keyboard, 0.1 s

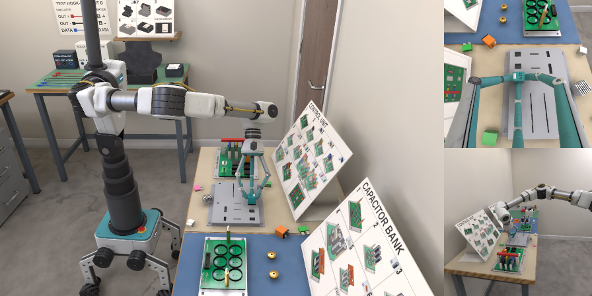R 93 756 945, -4 81 -59, -84 29 45, 18, tips 0 -18 199, 18 11 199, -6 4 197. Base. Camera 799, -1 51 86, 100 2 0

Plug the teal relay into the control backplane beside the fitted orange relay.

> x15
